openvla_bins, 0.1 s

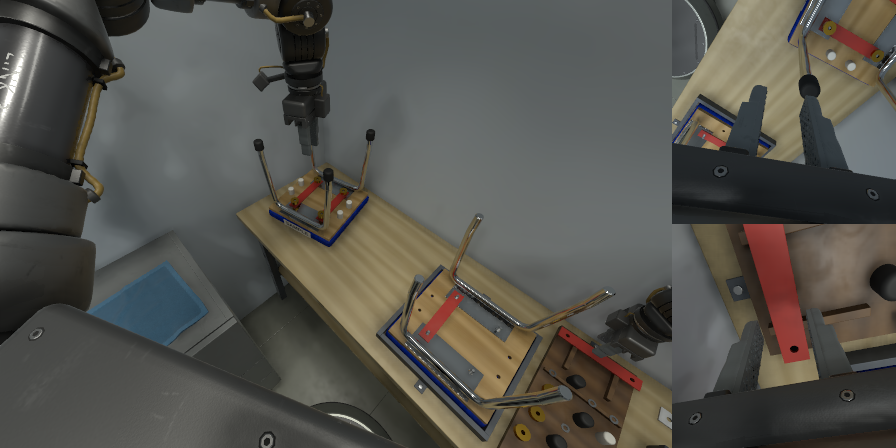R 641 290 643, 0 65 76, -73 52 -45, 37. L -58 -178 601, 1 65 76, 34 -72 61, 29. Base. Camera 753, 0 -65 -76

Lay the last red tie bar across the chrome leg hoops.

128 132 132 128 128 128 86 128 128 128 128 128 128 68 128 128 128
